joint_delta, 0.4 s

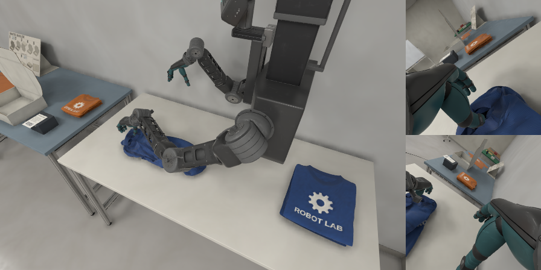R joints 41 16 -19 118 18 -115 27, 539 -171 1124, 0 0 -100, 100 0 0, 96, tips 15 -12 123, 21 106 124, 4 106 125, -13 107 122. L joints 47 5 -42 58 4 -54 40, 741 72 880, 18 -1 -98, -98 0 -18, 50, tips 15 -14 124, 21 -79 125, 4 -79 125, -12 -80 121. Torso joints 389. Base. Camera -59 734 1745, 33 -65 -69, -90 -45 0

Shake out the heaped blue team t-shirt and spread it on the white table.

L488538518627521403482501t500500500i500500500m500500500r500500500 B500500500
